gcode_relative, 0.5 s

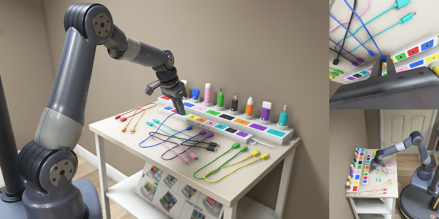R 528 295 67, 36 8 -93, -22 97 0, 15. Base. Camera 151 -653 481, 29 88 -37, 95 -31 0

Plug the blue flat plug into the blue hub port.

G91 G1 X-8.2 Y33.2 Z6.6 A-3.1 B14.2 C-14.5 S0.3
